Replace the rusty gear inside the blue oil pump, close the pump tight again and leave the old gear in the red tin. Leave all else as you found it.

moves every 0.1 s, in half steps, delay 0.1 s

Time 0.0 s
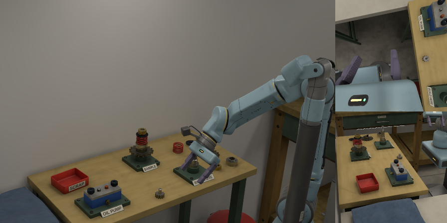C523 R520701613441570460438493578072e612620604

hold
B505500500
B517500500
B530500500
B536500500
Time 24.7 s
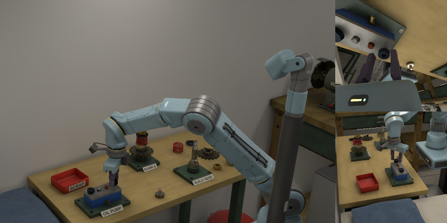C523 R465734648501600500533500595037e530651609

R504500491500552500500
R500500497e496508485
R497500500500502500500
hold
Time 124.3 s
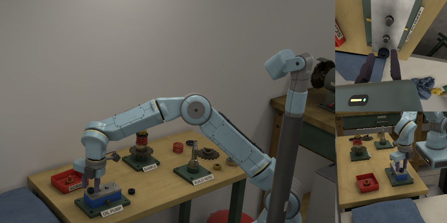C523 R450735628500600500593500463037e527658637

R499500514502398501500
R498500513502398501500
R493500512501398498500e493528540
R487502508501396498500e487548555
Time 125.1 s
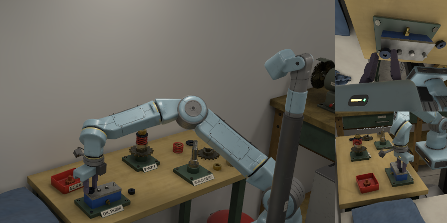C523 R447735633500600500554500584025e525668652

hold
hold
hold
hold
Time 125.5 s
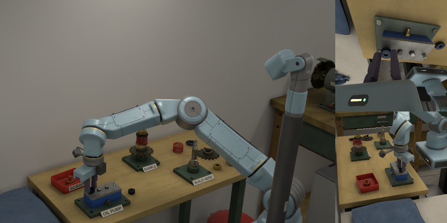C523 R447735633500600500554500584023e525668652

R505502496500542500500e504476474
R507502493500584500500e509456447
R506502492498600499500e506464450
R504502491498598499500e504480468
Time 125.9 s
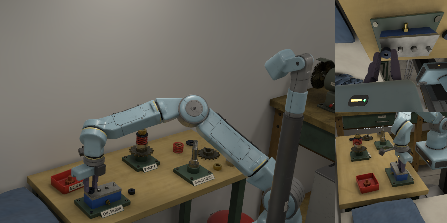C523 R448735632500600500577500564023e526664647

R503502490500600500500
R501502488500602500500
R498502489498602499500
R495502489498604499500
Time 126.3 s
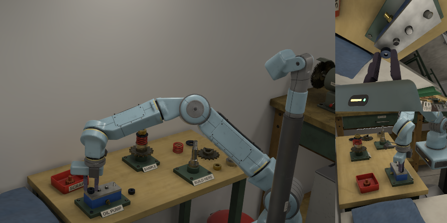C523 R449735630500600500600500495023e527660641

R494502488498604499500
R491502491500606500500
R489502492499606502500
R489500495497606500500
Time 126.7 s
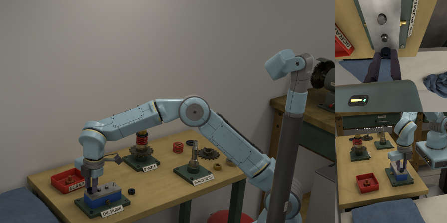C523 R448735628500600500566500425023e526659634

R488500496498610499500
R487500498498608499500
R486500502500610500500
R486500505500610500500
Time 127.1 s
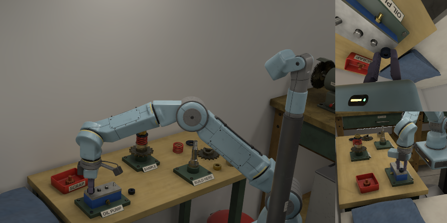C523 R446735627500600500491500400023e524659628

R488500506500612500500
R489500509499616502500
R492500511497612500500
R493500512498612499500
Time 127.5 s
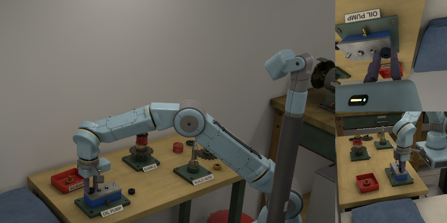C523 R444735628500600500419500441023e522661623

R498500513500612500500
R501500513500614500500e498502486
R503500512498612499500e499500487
R506500512498612499500
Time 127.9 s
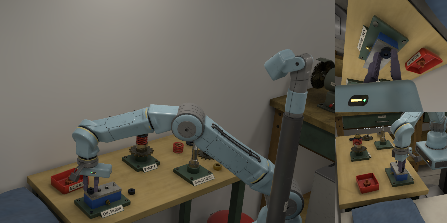C523 R443735630500600500402500522023e521662619

R507500510498614499500
R509500509498614499500
R511502505498616499500
R512502504498616499500
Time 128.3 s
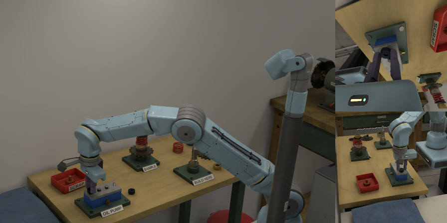C523 R444735632500600500451500587023e521661614

R513502499498614499500
R512502497498614499500
R511500498498592499514
R507500500498548499500
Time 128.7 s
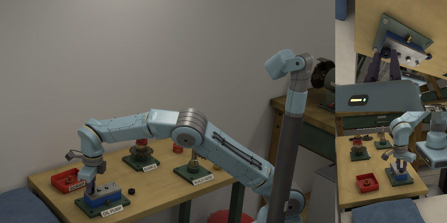C523 R447735632500600500535500594023e522661606

R502500504498492499500
R495502511500436500500
R489500512502400501500
R486500505502386501500
